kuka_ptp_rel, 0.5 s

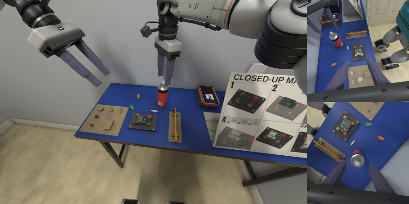R joints 113 -5 -120 38 -51 91 103, 587 -31 977, 0 0 -100, 92 39 0, 72. L joints 111 53 -91 86 130 -90 123, 472 196 1049, -5 -53 -85, -100 9 0, 58. Torso joints 281. Base. Head 2 45. Camera 151 3 1252, 71 3 -71, 4 -100 0

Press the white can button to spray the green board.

R: PTP_REL {A1 -5.14, A2 2.35, A3 -2.55, A4 7.84, A5 -1.92, A6 -9.59, A7 8.82}
L: PTP_REL {A1 0.04, A2 -0.01, A3 0.01, A4 0.08, A5 0.00, A6 0.03, A7 0.09}
